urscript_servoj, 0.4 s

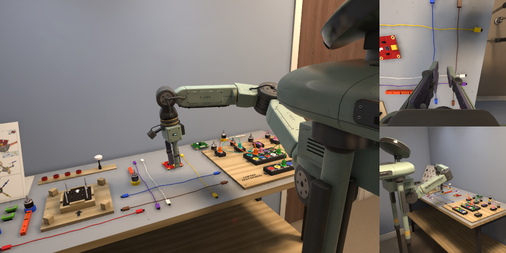R joints 20 113 -85 95 -67 97 -13, 664 240 117, -1 -8 -100, -100 1 1, 19. Torso joints 591. Base. Camera -175 512 539, 88 -35 -31, -39 -92 -5
servoj([0.3575, 1.9729, -1.4893, 1.6607, -1.1750, 1.6850, -0.2337])
rq_move(214)
set_torso([0.591])
set_base([0.000, 0.000, 0.0000])

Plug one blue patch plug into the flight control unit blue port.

servoj([0.0783, 1.8946, -1.5986, 1.4172, -1.2537, 1.6202, -0.2222])
set_base([0.000, 0.000, -0.0002])
